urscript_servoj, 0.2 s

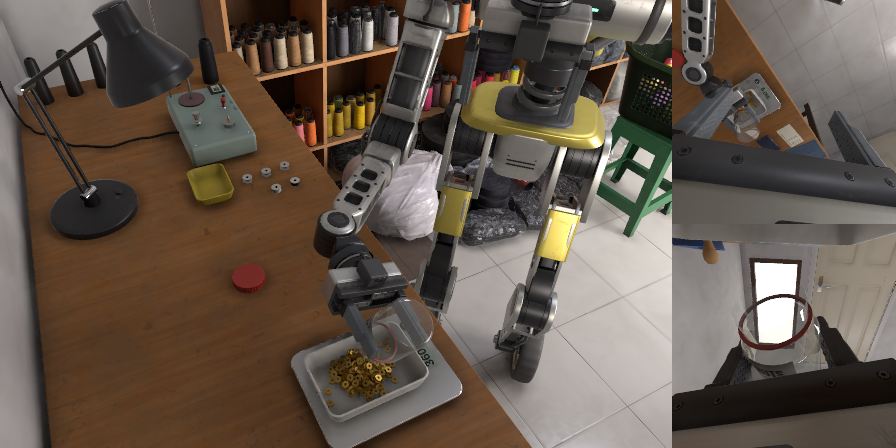R joints 23 6 1 72 86 -46 -96, 624 -131 137, 74 67 -5, -66 71 -27, 66. L joints 114 2 -84 76 -68 102 -102, 399 -58 388, 0 0 -100, 0 100 0, 110. Torso joints 415. Camera 1031 -75 742, -68 -23 -69, -33 94 1
servoj([0.3931, 0.1036, 0.0219, 1.2583, 1.5064, -0.8001, -1.6732]) # right
rq_move(102) # right
servoj([1.9899, 0.0343, -1.4699, 1.3296, -1.1836, 1.7721, -1.7826]) # left
rq_move(0) # left
set_torso([0.415])

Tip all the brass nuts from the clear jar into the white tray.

servoj([0.3885, 0.0773, 0.0873, 1.2313, 1.6248, -0.8435, -1.7450]) # right
rq_move(119) # right
